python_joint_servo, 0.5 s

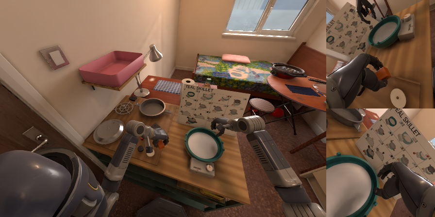R joints 43 49 -65 88 43 -71 4, 568 -170 119, -1 0 -100, 91 41 -1, 34, tips 15 23 124, 24 71 125, 6 72 125, -10 41 66, -21 39 60. L joints 61 10 -63 110 34 -86 -39, 415 131 70, 1 0 -100, -65 76 0, 30, tips 15 -21 124, 24 -67 125, 6 -66 125, -10 -42 57, -22 -42 51. Torso joints 610. Base. Camera 112 24 676, 69 21 -69, 30 -96 0
right.servo_j([0.759, 0.853, -1.137, 1.534, 0.758, -1.231, 0.068])
right.gripper.move(0.034)
right.move_thumb(0.015, 0.023, 0.124)
right.move_index(0.024, 0.071, 0.125)
right.move_middle(0.006, 0.072, 0.125)
right.move_ring(-0.010, 0.041, 0.066)
right.move_little(-0.021, 0.039, 0.060)
left.servo_j([1.063, 0.176, -1.097, 1.927, 0.599, -1.501, -0.679])
left.gripper.move(0.030)
left.move_thumb(0.015, -0.021, 0.124)
left.move_index(0.024, -0.067, 0.125)
left.move_middle(0.006, -0.066, 0.125)
left.move_ring(-0.010, -0.042, 0.057)
left.move_little(-0.022, -0.042, 0.051)
torso.move(0.610)
base.move(0.000, 0.000, 0.000)

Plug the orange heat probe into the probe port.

right.servo_j([0.440, 0.895, -1.122, 1.325, 0.563, -1.141, 0.382])
right.move_thumb(0.015, 0.022, 0.124)
left.servo_j([0.917, 0.096, -1.274, 2.022, 0.538, -1.546, -0.669])
left.gripper.move(0.016)
left.move_thumb(0.018, -0.047, 0.117)
left.move_index(0.022, -0.054, 0.121)
left.move_middle(0.005, -0.054, 0.120)
left.move_ring(-0.010, -0.042, 0.056)
